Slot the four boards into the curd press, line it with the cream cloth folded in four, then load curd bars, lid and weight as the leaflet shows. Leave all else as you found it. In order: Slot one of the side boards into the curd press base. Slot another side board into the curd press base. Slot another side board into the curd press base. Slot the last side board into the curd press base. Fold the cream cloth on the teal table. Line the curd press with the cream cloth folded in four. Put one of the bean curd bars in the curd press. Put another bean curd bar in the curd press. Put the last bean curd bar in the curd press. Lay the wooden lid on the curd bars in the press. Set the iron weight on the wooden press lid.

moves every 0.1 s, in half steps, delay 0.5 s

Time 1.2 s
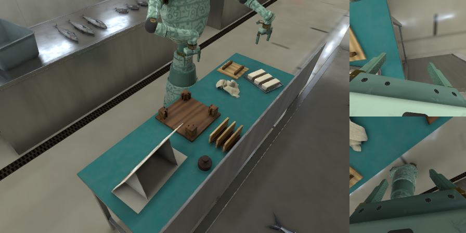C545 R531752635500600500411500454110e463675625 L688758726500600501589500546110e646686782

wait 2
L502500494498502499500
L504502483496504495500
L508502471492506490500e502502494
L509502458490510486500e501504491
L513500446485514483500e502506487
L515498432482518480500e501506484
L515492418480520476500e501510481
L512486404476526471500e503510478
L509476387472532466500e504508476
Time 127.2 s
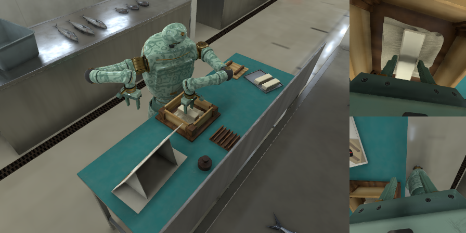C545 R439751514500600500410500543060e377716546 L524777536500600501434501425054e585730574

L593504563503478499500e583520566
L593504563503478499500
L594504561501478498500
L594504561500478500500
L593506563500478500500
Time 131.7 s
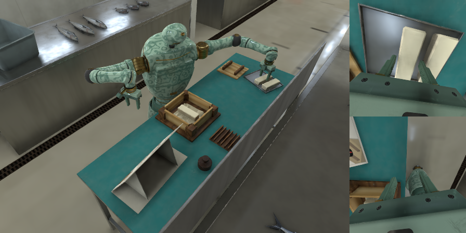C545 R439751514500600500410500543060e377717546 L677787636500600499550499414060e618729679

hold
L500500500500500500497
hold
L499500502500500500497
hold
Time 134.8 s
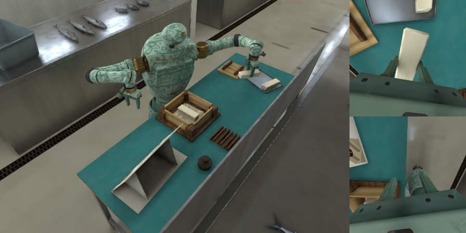C545 R439751514499600500410500543060e377716546 L633758606501600500519500402047e621726674

L406498439500520500500
L407498437499522502500
L406498436499522502500
L406498439500520500500
L406500439500520500500
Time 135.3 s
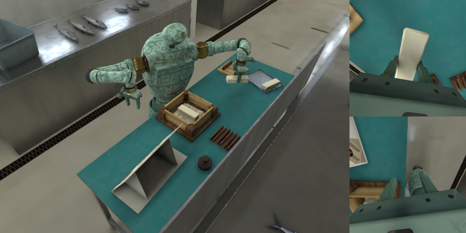C545 R439751514499600500410499543060e377716546 L608757589501600499500499400047e626725656

L406500439499522502500
L406500436499522502500
L406500436500520500500
L405502437500520500500
L406502439499522502500
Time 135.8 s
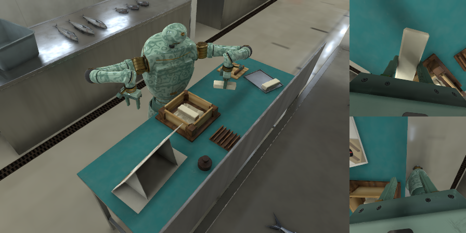C545 R439751514499600500410499543060e377716546 L584757572501600500481500402047e625725627

L406500439499522502500
L406500436499520502500
L406502436499520502500
L405502437497522501500
L406500439498520499500
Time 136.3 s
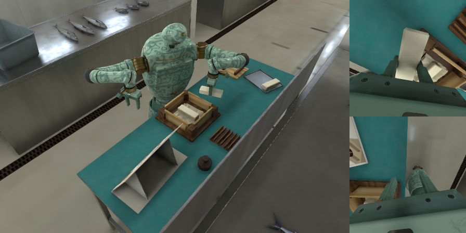C545 R439751514499600500410499543060e377716546 L559758555501600500463500407047e613723598

L408502440499520502500
L408508440499522502500
L431522453497516501500
L463538477497508501500
L487536494
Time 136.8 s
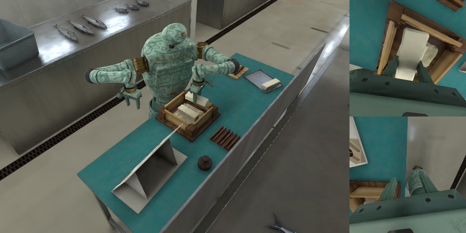C545 R439751514499600500410499543060e377716546 L534759538500600500446500416047e592721578

hold
hold
hold
L500502500
L497522498e495522497
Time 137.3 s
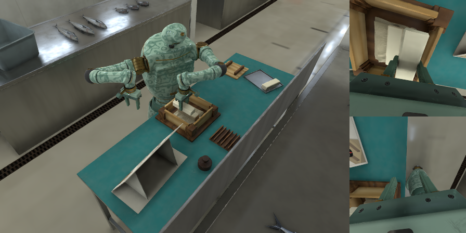C545 R438751514500600500410500543060e377716546 L514764525501600500434500425047e572721569

L494540498501498498500
L493548500
L496548499
L497544501
L499538502
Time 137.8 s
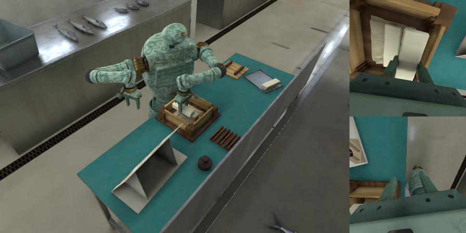C545 R439751514500600500410500543060e377716546 L514767525500600499434500425047e572723568

L501534503
L501532503
L500520500
hold
hold
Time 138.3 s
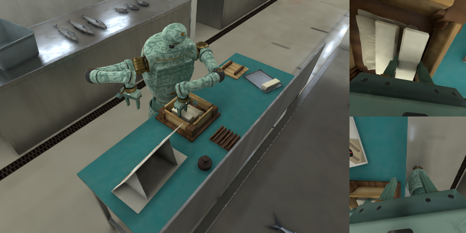C545 R439751514500600500410500543060e377716546 L513780524501600500434501425047e570732568

hold
L502500501500500500507
hold
hold
L499500502
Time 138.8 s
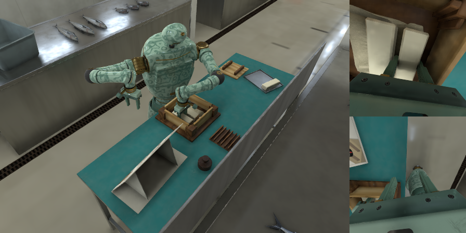C545 R439751514500600500410500543060e377716546 L513786524501600500434501425047e570736568

L499484502
L499458502
L499432502
L501414503
L508408506498498499506
L518412512498496499500
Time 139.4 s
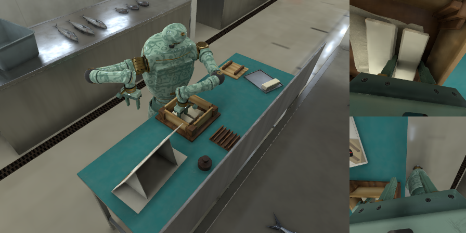C545 R439751514500600500410500543060e377716546 L513786524501600500434501425054e570736568

L541432525500492500500e539466517
L571466541500486500500
L590492549502482501500
L597502554502480501500
L594504554500480500500
